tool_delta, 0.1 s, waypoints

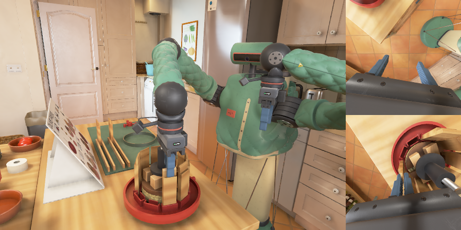R -2 320 531, 0 100 -1, -30 1 95, 6. L 312 215 668, 0 100 0, 53 0 85, 76. Base. Camera 476, 1 28 96, 100 -2 0

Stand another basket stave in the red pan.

R500500502500500500520 L500500500500500500500 B500500499
